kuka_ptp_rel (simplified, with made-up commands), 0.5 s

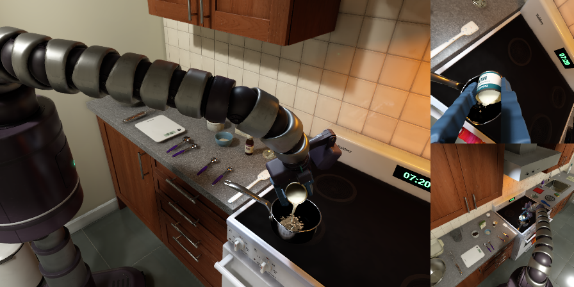R joints 37 32 -7 1 26 21 58, 814 -234 115, 44 26 -86, 90 -6 44, 59. Torso joints 347. Camera 430 -802 688, 17 82 -55, 98 -21 0

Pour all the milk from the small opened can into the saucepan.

PTP_REL {A1 6.67, A2 -0.15, A3 -2.40, A4 1.55, A5 10.28, A6 -1.98, A7 -3.26}
GRIP(49.7)
